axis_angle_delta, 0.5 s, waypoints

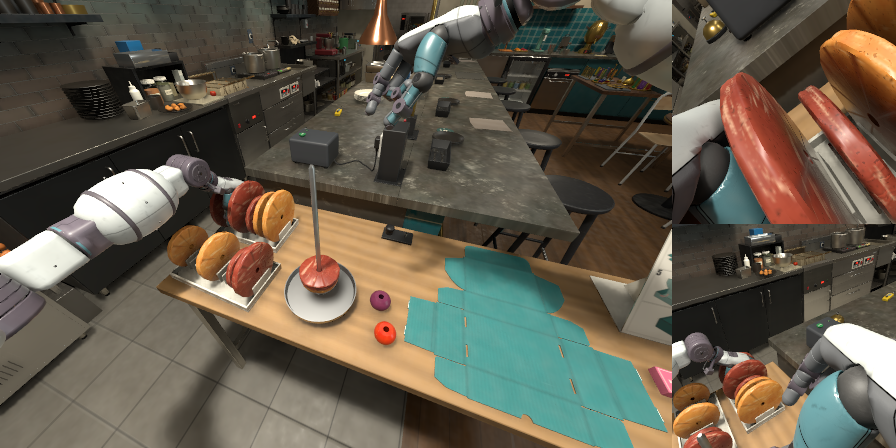R 666 -28 501, -24 52 -82, 90 43 0, 30, tips 21 23 153, 22 93 155, 9 54 93. L 882 433 75, 1 3 -100, -95 31 0, 106, tips 22 6 153, 30 -120 156, 6 -121 155. Base. Head 6 41. Camera 221 8 624, 75 8 -66, 10 -99 0

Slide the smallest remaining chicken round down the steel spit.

right position: 0.0 -0.1 0.0; gripper: 3.1; thumb: 0.0 0.0 0.0; index: 0.0 0.1 0.0; middle: 0.0 0.0 0.0
left position: 0.1 0.0 2.7; rotation: 0.06 -0.55 0.83 0.4; gripper: 9.1; thumb: 0.0 -1.3 0.2; index: -0.1 0.4 0.1; middle: 0.0 0.9 0.0
base: 0.0 0.0 0.0
head: 0.1 0.0
